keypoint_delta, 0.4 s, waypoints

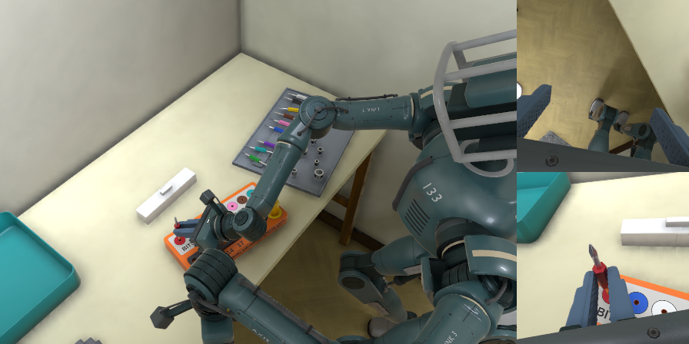R -184 964 650, -82 50 28, 33 0 95, 12. L -63 809 326, 0 100 0, -13 0 99, 110. Base. Camera 1060, 0 76 66, 100 -1 0

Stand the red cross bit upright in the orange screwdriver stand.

R497507504505501512497501488 L500500500 B500500500
